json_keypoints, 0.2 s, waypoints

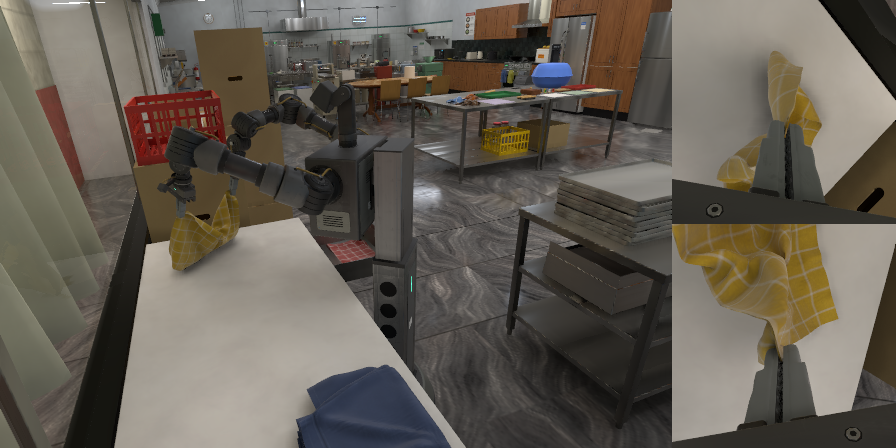R 578 -25 1058, 24 11 -96, 90 -40 18, 2. L 627 231 1058, 29 -1 -96, 91 -32 27, 2. Base. Camera -460 1329 1604, 36 -84 -40, -93 -37 -5
{"right": {"points": [548.8, -38.4, 1174.0, 568.1, -20.2, 1056.5, 587.8, -29.0, 1060.4]}, "left": {"points": [592.5, 231.9, 1173.4, 636.9, 227.5, 1061.5, 616.7, 234.8, 1055.4]}, "base": [0.0, 0.0, 0.000]}

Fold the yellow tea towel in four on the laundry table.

{"right": {"points": [534.6, -53.1, 1209.2, 554.3, -32.8, 1092.1, 573.9, -39.3, 1096.2]}, "left": {"points": [568.5, 243.3, 1208.6, 611.0, 233.9, 1096.3, 590.5, 239.2, 1090.2]}, "base": [0.0, 0.0, -0.001]}
